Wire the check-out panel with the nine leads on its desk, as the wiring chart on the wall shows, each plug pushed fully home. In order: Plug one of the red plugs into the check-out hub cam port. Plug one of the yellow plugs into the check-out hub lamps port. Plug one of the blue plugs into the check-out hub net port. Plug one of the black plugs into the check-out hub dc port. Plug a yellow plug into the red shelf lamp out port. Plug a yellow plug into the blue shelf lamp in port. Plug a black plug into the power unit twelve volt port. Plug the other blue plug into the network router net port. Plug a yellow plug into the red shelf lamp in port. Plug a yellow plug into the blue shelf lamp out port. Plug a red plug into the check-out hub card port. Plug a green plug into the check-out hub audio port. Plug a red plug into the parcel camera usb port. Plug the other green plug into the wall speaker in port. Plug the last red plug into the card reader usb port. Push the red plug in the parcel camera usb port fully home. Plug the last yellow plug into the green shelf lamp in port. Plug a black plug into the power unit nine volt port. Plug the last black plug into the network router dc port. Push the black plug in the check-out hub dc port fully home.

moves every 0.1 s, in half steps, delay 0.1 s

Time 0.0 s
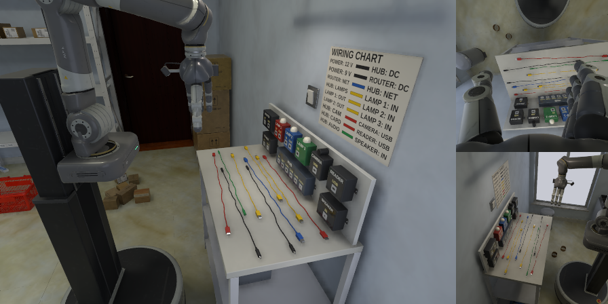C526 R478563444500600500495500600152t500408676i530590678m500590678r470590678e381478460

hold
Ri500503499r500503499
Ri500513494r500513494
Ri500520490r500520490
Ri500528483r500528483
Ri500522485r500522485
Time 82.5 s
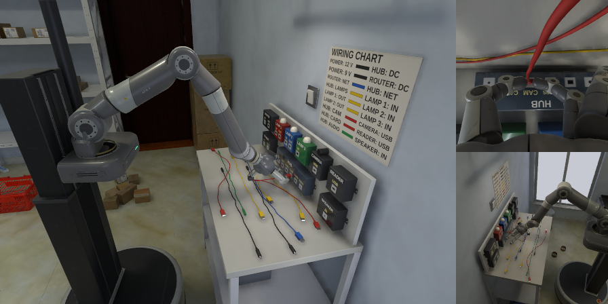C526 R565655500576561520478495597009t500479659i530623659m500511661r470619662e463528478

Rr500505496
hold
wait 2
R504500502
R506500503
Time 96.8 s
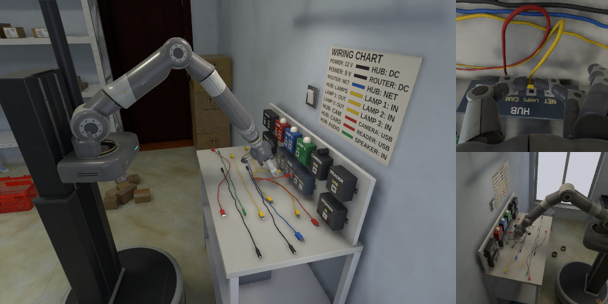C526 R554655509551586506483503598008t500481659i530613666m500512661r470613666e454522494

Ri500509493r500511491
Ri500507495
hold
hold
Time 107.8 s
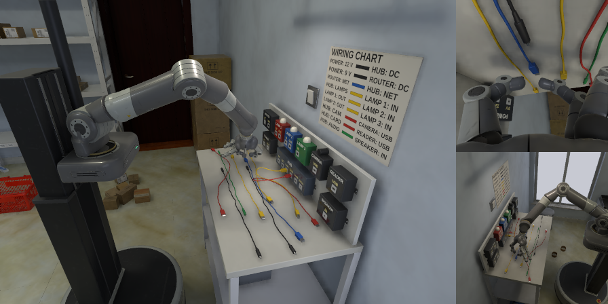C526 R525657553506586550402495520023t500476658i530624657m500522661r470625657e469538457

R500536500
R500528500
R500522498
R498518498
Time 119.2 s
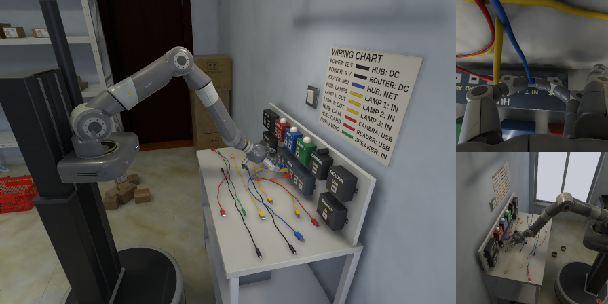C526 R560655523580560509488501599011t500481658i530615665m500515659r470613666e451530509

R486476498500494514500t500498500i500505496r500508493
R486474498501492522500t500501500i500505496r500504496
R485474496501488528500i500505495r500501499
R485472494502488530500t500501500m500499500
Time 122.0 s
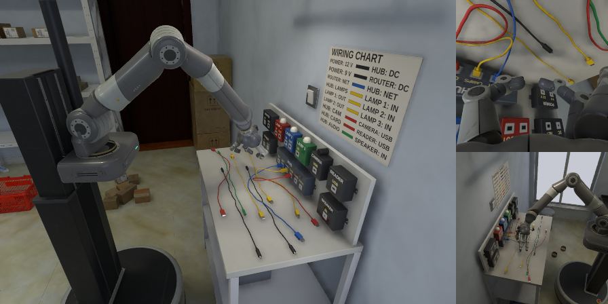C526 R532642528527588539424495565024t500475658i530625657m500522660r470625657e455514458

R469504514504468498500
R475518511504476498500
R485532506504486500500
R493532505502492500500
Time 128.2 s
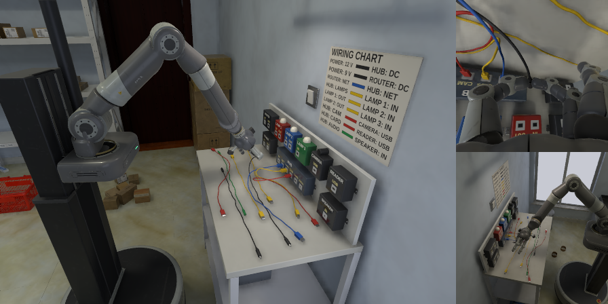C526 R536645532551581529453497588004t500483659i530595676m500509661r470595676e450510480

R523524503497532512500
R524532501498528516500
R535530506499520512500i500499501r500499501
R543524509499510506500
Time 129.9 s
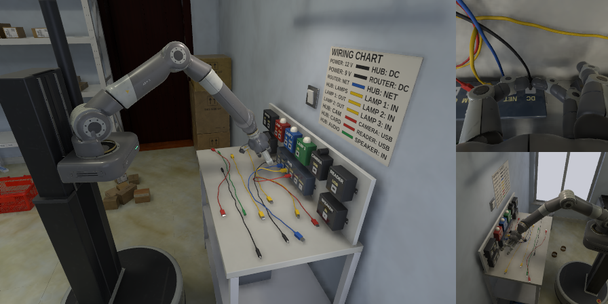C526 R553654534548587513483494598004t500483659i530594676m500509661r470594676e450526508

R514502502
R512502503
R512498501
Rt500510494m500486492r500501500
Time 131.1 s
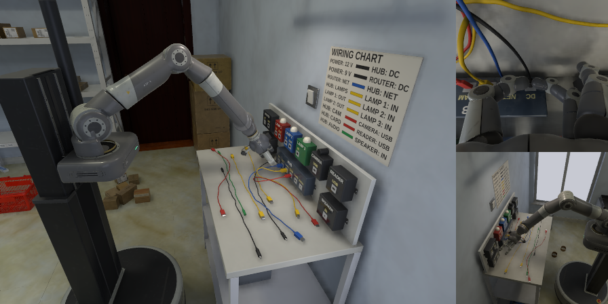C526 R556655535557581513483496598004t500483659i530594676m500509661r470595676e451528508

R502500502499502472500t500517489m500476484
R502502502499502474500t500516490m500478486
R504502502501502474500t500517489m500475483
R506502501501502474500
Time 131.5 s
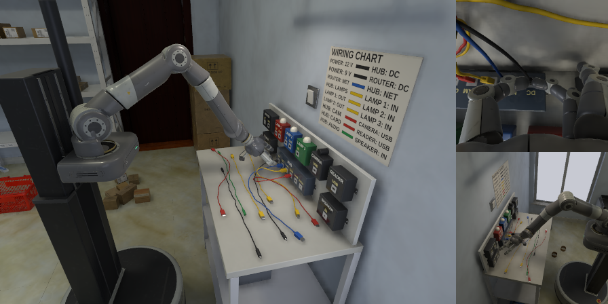C526 R557655535573567512484499599004t500483659i530594676m500509661r470594676e450528509

R508500501500502482500
R512500503
R518498502
R521498504
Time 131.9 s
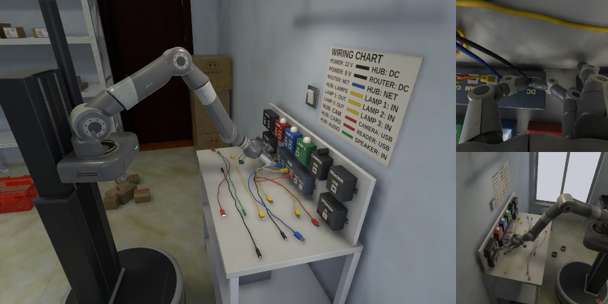C526 R557655535579560511486501599004t500483659i530594676m500509661r470594676e450531512

R523498503
R520498502
hold
hold
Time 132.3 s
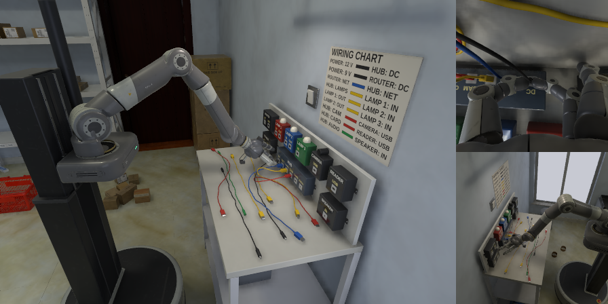C526 R558655535579560511486501599004t500483659i530594676m500510660r470594676e450532512

R510498503
R502498502
R498498500
R496500500
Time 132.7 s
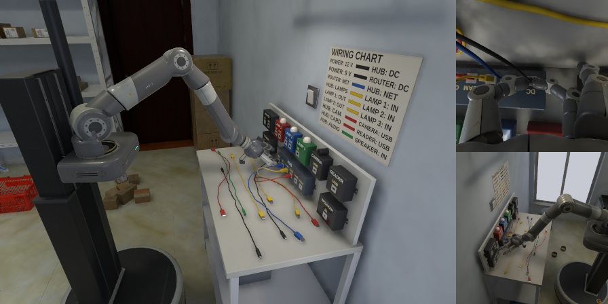C526 R558655535580559511486501599003t500483659i530594676m500509661r470594676e450532512

hold
Rt500516490m500476484
Rt500515491i500499500m500478486
Rt500512493i500497501m500483490r500497501
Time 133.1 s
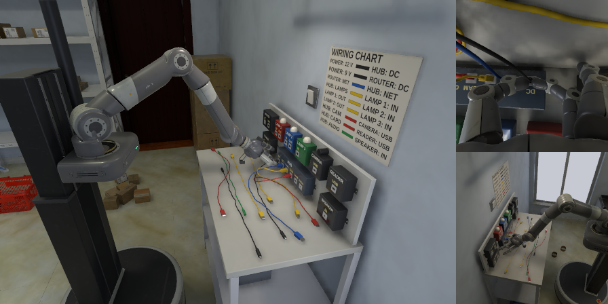C526 R558655535580559511485501599003t500483659i530594676m500509661r470594676e450531512

Rt500510494i500498501m500486492r500498501
Rt500506496i500507497m500492494r500507497
R500500500t500499497i500521489m500504497r500521489
Rt500494499i500529482m500511499r500529482
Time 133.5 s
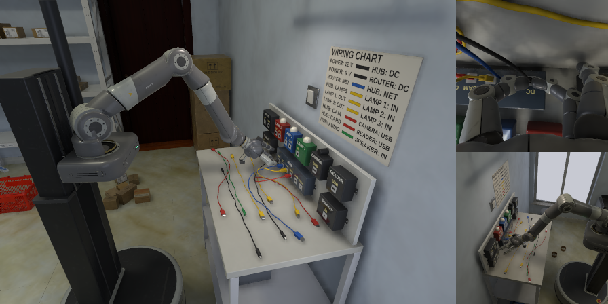C526 R558655535580559511485501599003t500483659i530596676m500509661r470596675e450531512

R498496500t500493499i500523485m500513499
R492488499t500493500i500514489m500510501r500514489
R488478499500498502500t500494500m500504500r500514489
R486474500499496508500r500512491
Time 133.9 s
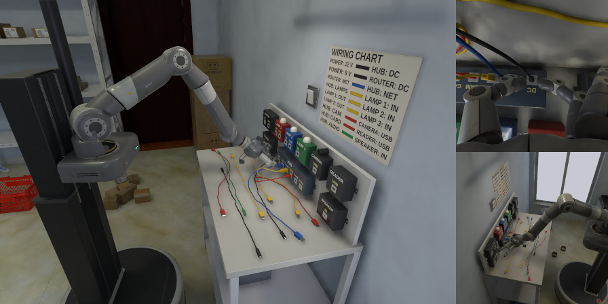C526 R557654534579560511486501599021t500477658i530623659m500521660r470614665e449531512

R484476500500494514500t500499500i500504496r500511491
R485476494501492522500t500501500i500505496r500502498
R487474492501490528500r500499501
R487472492500490530500r500499501
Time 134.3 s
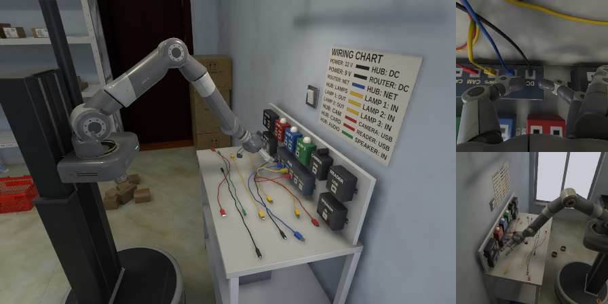C526 R553648534571569515481499598023t500475657i530623659m500522660r470625656e448523507

R485474494499490528500i500501499
R487478495501492524500
R491484495500494520500
R496488497500496514500
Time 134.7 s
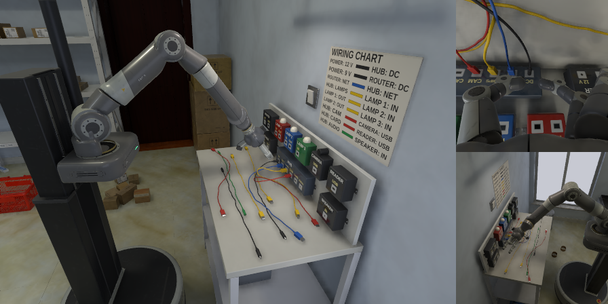C526 R550644533555581519475495597023t500476657i530625657m500522660r470625657e447516498

R496492500501496510500
R498496498501498506500
hold
R500498500500500502500
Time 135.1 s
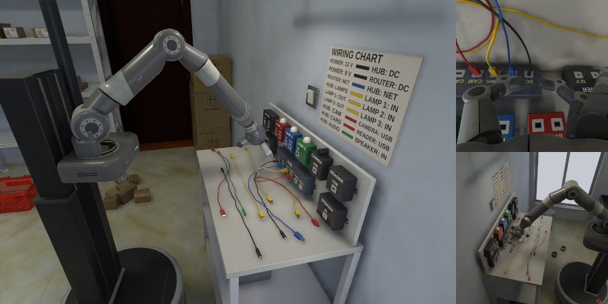C526 R549642533550584520473493596023t500476657i530625657m500522660r470625657e448515495

hold
R500500500
hold
hold
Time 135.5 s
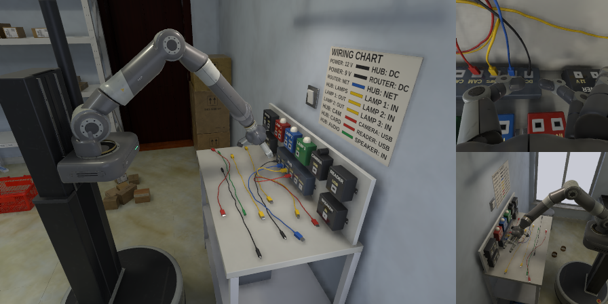C526 R549642533549585520473493596023t500476657i530625657m500522660r470625657e448515495

hold
R491500505500494500500
R480500515500488500500
R465498524500482500500
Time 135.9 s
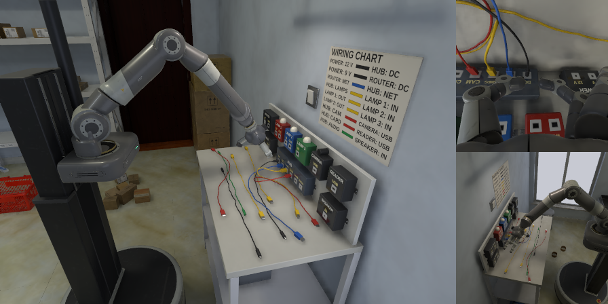C526 R548642534549585521470493595023t500476657i530625657m500522660r470625657e448515495

R454498534500476500500
R451500542498470500500
R452500550498464500500
R463500557500464502500
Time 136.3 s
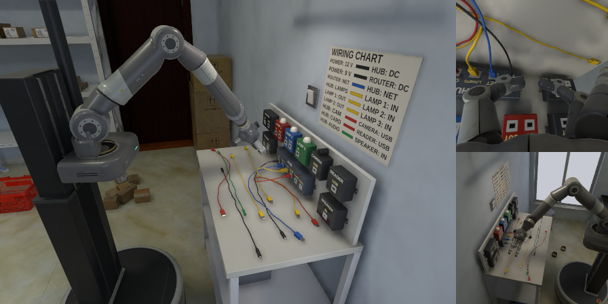C526 R538642542544585530452494587023t500476657i530625657m500522660r470625657e448512489

R475500557500464502500r500499500
R483500560500464502500
R485500562500464500500r500501499e523524489
R485500560500464500500r500503497e524526495
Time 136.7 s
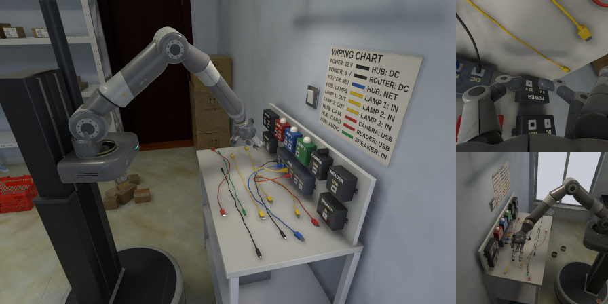C526 R532642556533585540430495571023t500476657i530625657m500522660r470621660e452514484

R485502560500464502500r500503497
R487500560500464500500r500504496
R487500562500464500500
R492500563500464500500r500505496
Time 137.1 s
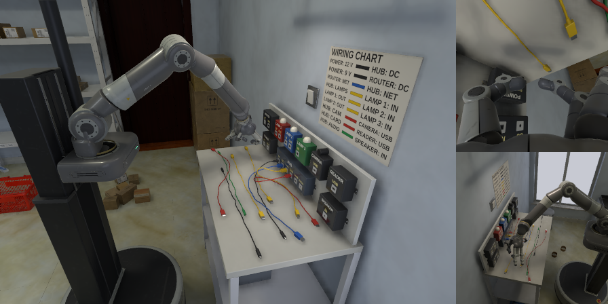C526 R528642570521586546413495549023t500476657i530625657m500522660r470621661e457520484

R496500563500464500500r500505496
R500500563500464500500
R503504560500466500500r500501499
R504518548500476500500
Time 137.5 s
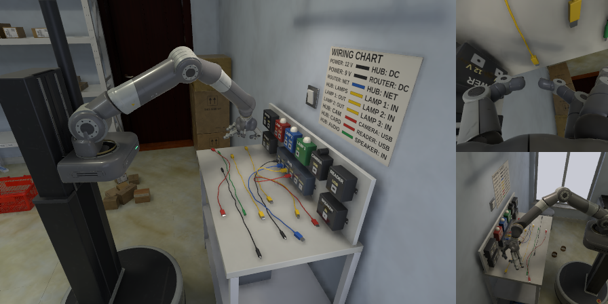C526 R528642584508586550403496523023t500476657i530625657m500522660r470624658e462531487

R502530532500484500500
R500530514
R500524504
R500514500
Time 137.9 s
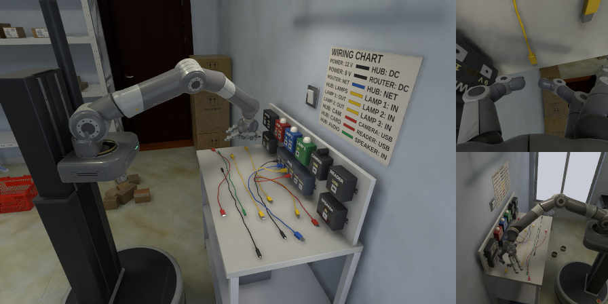C526 R528648589502587550401495512023t500476657i530625657m500522660r470624658e465541492

R500506500
R500504500
hold
hold
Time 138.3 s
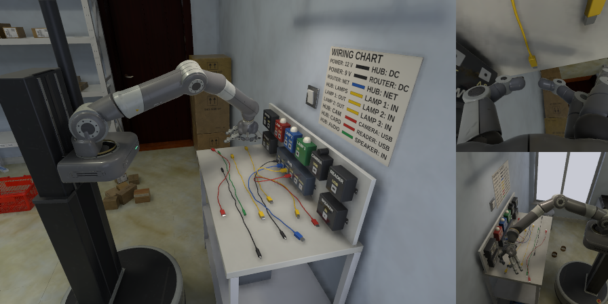C526 R528650590503586550401496513023t500476657i530625657m500522660r470624658e466543492

hold
R500512498
R500528498500498500500
R500544498
R500550498500498500500
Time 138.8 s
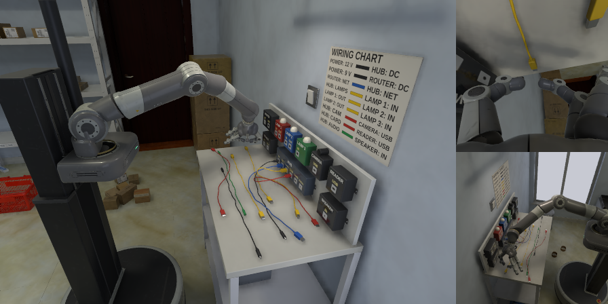C526 R528653589502586550401496512023t500476657i530625657m500522660r470624658e467545492

R498546498
R500534500500498500500
R500526500e501518512
R500522498e499510508
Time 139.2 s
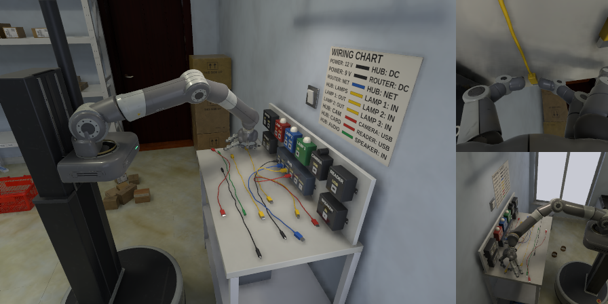C526 R528663589501587550401495511023t500476657i530625657m500522660r470624658e469552493

R498514500e500506502
R500510498
R500510498
Rt500500501i500498502
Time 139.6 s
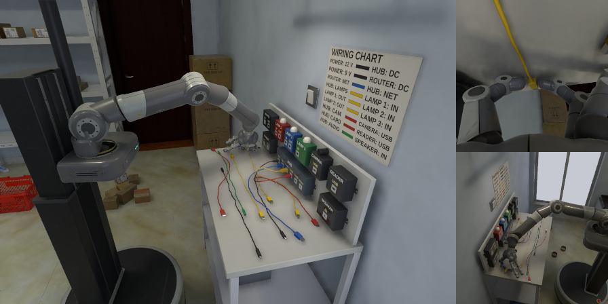C526 R528665589501586550401495510022t500476657i530627655m500522660r470624658e469554494

Ri500497503
Rt500500502i500497502
Rt500503501i500497503m500496500
Rt500504501i500498502m500495500
Rt500504500i500499501
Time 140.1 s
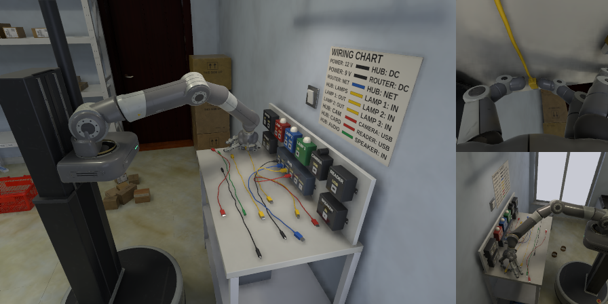C526 R528665589500587550401494510021t500477657i530626656m500521660r470624658e469554495

Rt500504500m500495500
Rm500495500
Rt500503501m500495500
Rt500499500m500499499
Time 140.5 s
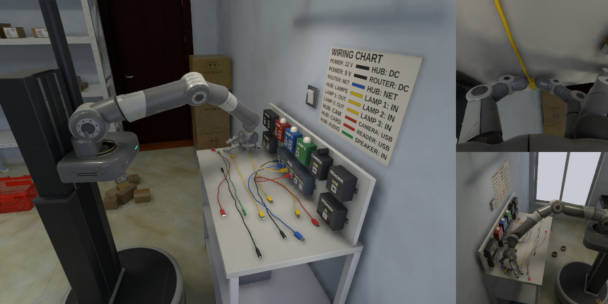C526 R528665589501587550401494511011t500481657i530627655m500515660r470624658e469554494

Rt500504498i500496503m500491495r500499501
Rt500509494i500493506m500483489r500496504
Rt500514492i500489509m500478485r500492507
Ri500488510m500479486r500491507
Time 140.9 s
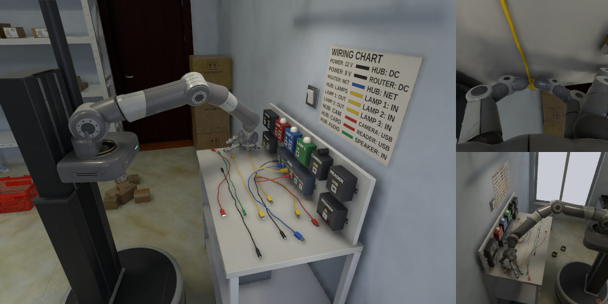C526 R528665589500587550401494511009t500481657i530625657m500513659r470622659e469554494

R502500500t500515492i500487510m500478486r500492506
R504490500i500487510m500477486r500492506
R502480500i500489509r500492505
R498470498t500515491i500493505
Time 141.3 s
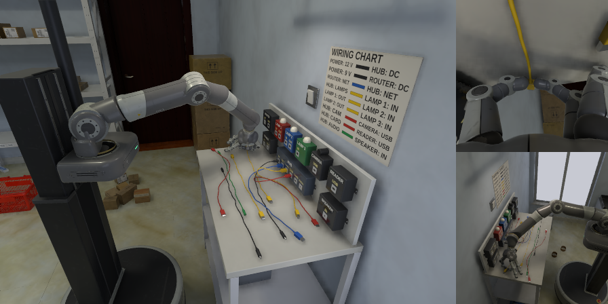C526 R527663589499587550401493510008t500481658i530615665m500513660r470612667e468553494

R494458497
R490450497t500514492m500479487r500495503
R490458497t500510494i500501499m500484491r500492504
R492472499t500507496m500489494r500492504
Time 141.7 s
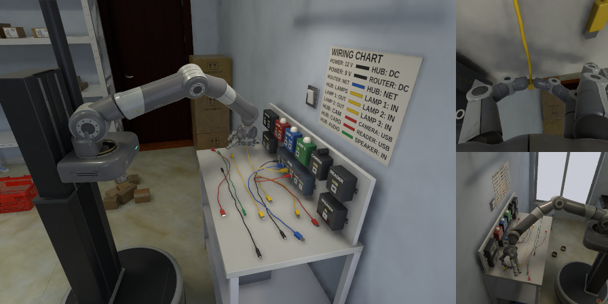C526 R526655589501587550401495511008t500482658i530604673m500513660r470605671e467545492

R496486500
Ri500505497r500496502
Ri500506496r500496501
hold
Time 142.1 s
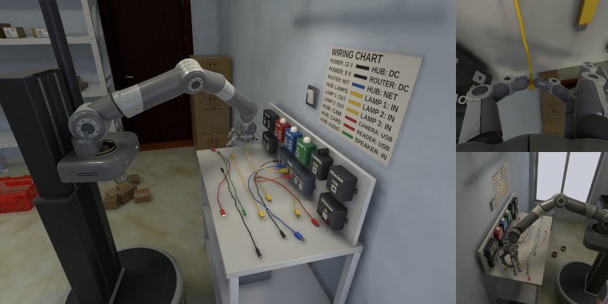C526 R525651588501587550401495511008t500482658i530602674m500513660r470597675e466541491

R500498498
R501496494502504498500
R502492486504510498500
R503486477508518497500
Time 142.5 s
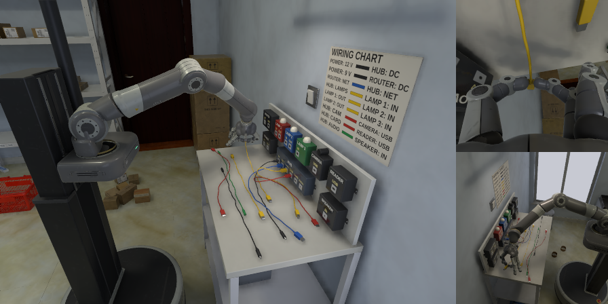C526 R525651588502586550401496512008t500482658i530602674m500513660r470594676e466540491

R504482469509522495500
R505476461511526493500t500508496i500506496m500488493
R505474457513530492500t500509495m500486492r500501500
R506474453511534493500t500511494m500483490
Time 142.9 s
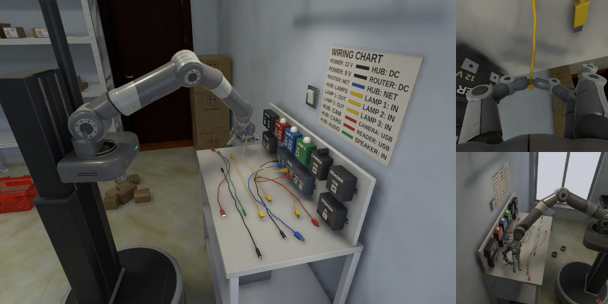C526 R526647582514582555404498528008t500482658i530602674m500513660r470594676e464532483

R508472453507534493500t500512493m500481488
R508472453503534492500t500514492m500479487
R510472450501536492500t500515491m500477485
R510470452501536494500
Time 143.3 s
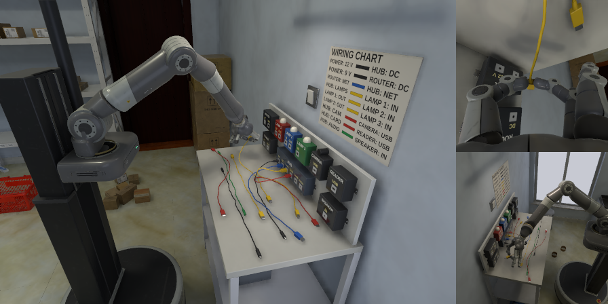C526 R528641571534577554414501552008t500482658i530603673m500513660r470595676e458520479

R510470452499536494500
R510472452499536494500
R511470454499536494500
R512470452499536494500
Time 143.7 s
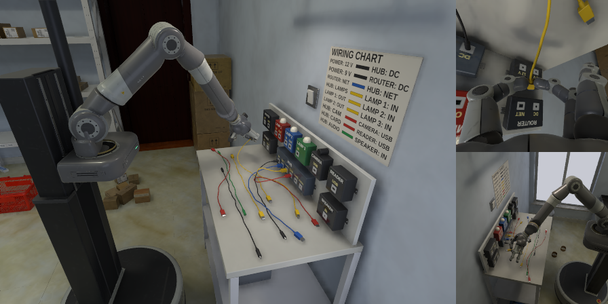C526 R531634560550575543432504573008t500482658i530603673m500513661r470595676e447509486

R513472454499536494500
R513474456498534498500e439482562
R513472458496530502500e439488562
R513476460497526506500
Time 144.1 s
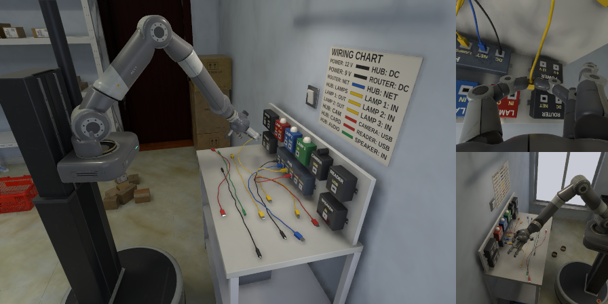C526 R534628549562573528453505588008t500482658i530603673m500513661r470595676e435503496

R512478468497522512500
R513480474498520518500
R517476474500520520500e464522567
R520476469499520522500e484526548
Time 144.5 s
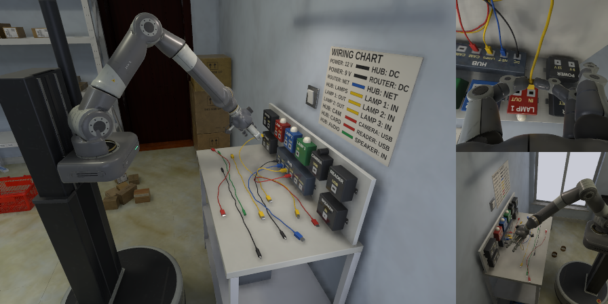C526 R537623541559579517469503595008t500482658i530603673m500513661r470595676e424504510

R531488476498516520500t500513491m500479486r500499500e507534537
R543502493497510512500t500515490m500477484
R541510503499504506500t500514491m500478485
R529510505t500511493i500503498m500483489r500498501
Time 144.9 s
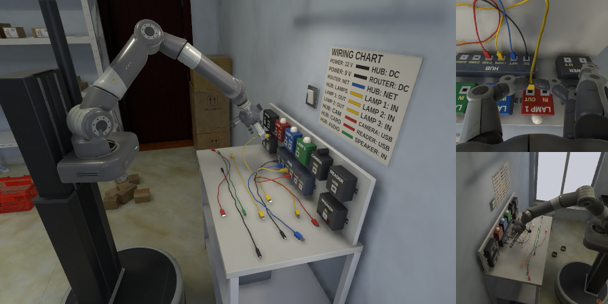C526 R543621536550586510481499598008t500482658i530603673m500513661r470594676e425510518

R516504502t500508495m500487492
R508502501t500507496m500489494r500499501
Ri500504497
R502500500500500498500i500505497r500501500
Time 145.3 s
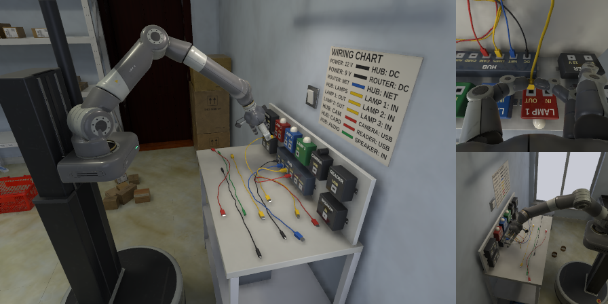C526 R548622537549587510481499598008t500482658i530603674m500513661r470593677e429514519

R500500500
hold
hold
hold
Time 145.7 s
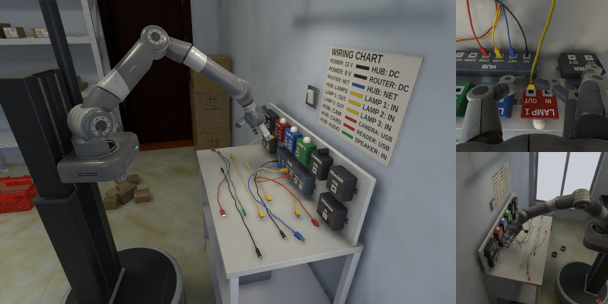C526 R548623537549586510481499598008t500482658i530607671m500513661r470594677e428514519

R506498501496496498500
R514496502494494497500
R517498504496496498500
R517500504
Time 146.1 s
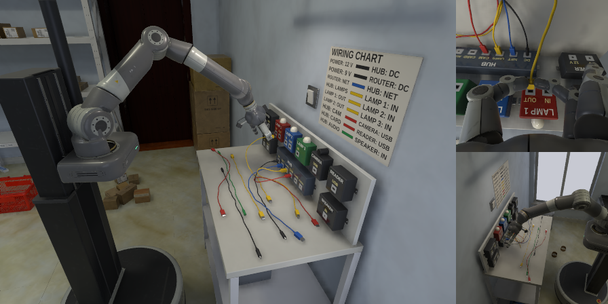C526 R549622538550586509479502598008t500482658i530607671m500513661r470594677e429515520

R514502502
R514502502
R512502501
R510502501
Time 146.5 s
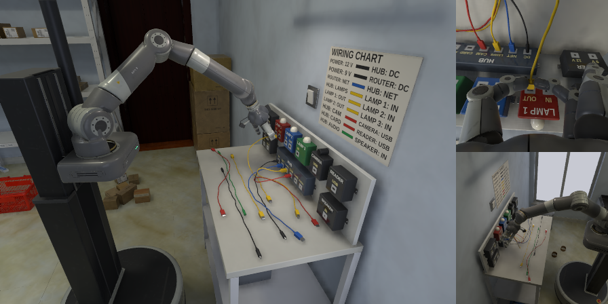C526 R553622538550586509478503598008t500482658i530607671m500513661r470594677e431517520

hold
hold
R506498501t500509494m500486491r500501499
R510498501500500498500t500511493m500483490
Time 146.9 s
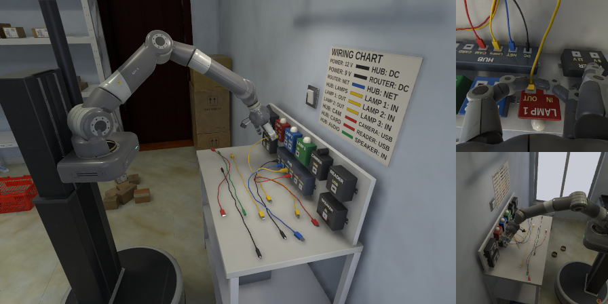C526 R554623538550586509478503598008t500482658i530607671m500513661r470594677e432518520

R508500501503500490500t500512492m500481488
R504502502506500479500t500513491m500479486
R502502500505498475500t500515491m500477485
R502502500505498475500t500513491m500479486
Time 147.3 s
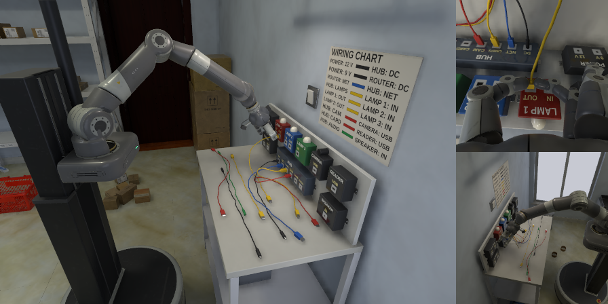C526 R555623539557582510479502598008t500482658i530607671m500513661r470594676e431517519

R502504498505500475500t500514491m500478485
R504502498505500475500t500513492m500480487r500499501
R504502498505500475500t500514491m500478486
R506500499505498477500t500515490m500477485e539490437
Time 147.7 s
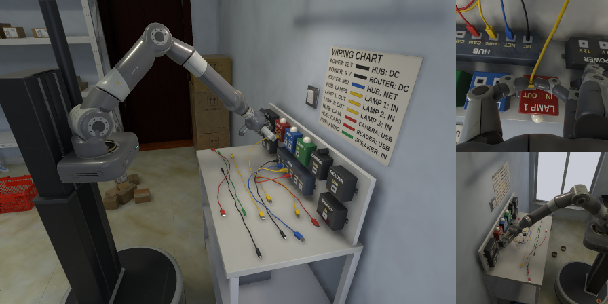C526 R555623539571569513479503598008t500482658i530607671m500513660r470595676e434511510

R508498501504498485500
R512498503
R516500502r500501499
R520500502
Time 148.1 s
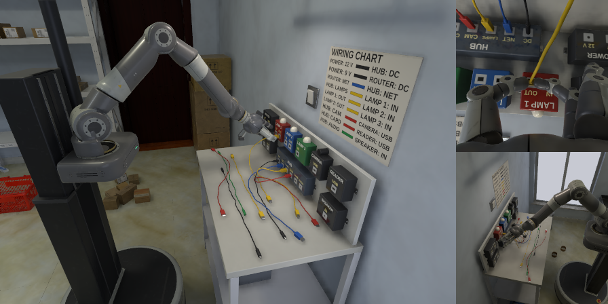C526 R556623539578560515479503598008t500482658i530607671m500513660r470594677e439510502

R522500501
R522500501
Rt500514491m500476484
hold
